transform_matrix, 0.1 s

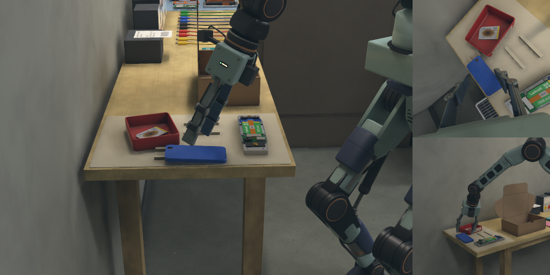R 687 28 60, 38 -18 -91, -78 -60 -21, 74. Camera 1170 873 524, -45 -77 -44, -86 51 -1
matrix: 0.505 -0.775 0.379 0.687 -0.783 -0.596 -0.177 0.028 0.363 -0.207 -0.909 0.060; gripper: 0.074

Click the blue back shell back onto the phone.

matrix: 0.706 -0.592 0.389 0.693 -0.556 -0.803 -0.214 0.027 0.439 -0.065 -0.896 0.055
